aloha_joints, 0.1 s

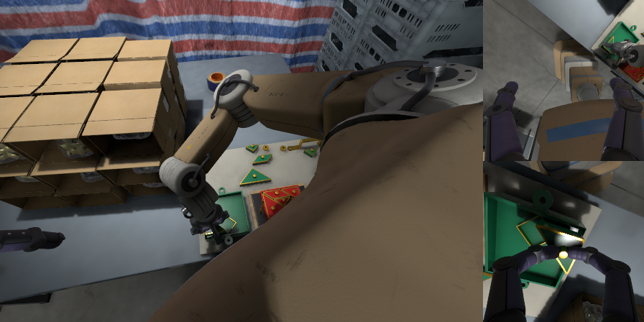R joints 67 10 -110 101 -70 -28 110, 251 -119 89, 1 0 -100, 34 94 0, 8, tips 0 -13 129, 0 12 130. L joints 134 18 -84 120 -83 45 -72, 254 129 503, 0 0 -100, 0 -100 0, 126, tips 0 75 146, 0 -74 147. Torso joints 623. Base. Head -48 56. Camera 63 -53 730, 37 -42 -83, -74 -67 0
[2.331, 0.312, -1.462, 2.100, -1.455, 0.787, -1.263, 1.00, 0.000, 0.075, 0.146, 0.000, -0.074, 0.147, 1.167, 0.175, -1.927, 1.761, -1.223, -0.483, 1.924, 0.06, 0.000, -0.013, 0.129, 0.000, 0.012, 0.130, 0.623, 0.000, 0.000, 0.000, -0.839, 0.977]

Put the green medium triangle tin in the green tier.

[2.331, 0.312, -1.462, 2.100, -1.455, 0.787, -1.263, 1.00, 0.000, 0.075, 0.146, 0.000, -0.074, 0.147, 1.157, 0.176, -1.931, 1.753, -1.215, -0.490, 1.923, 0.00, 0.000, -0.008, 0.126, 0.000, 0.003, 0.125, 0.623, 0.000, 0.000, 0.000, -0.838, 0.977]
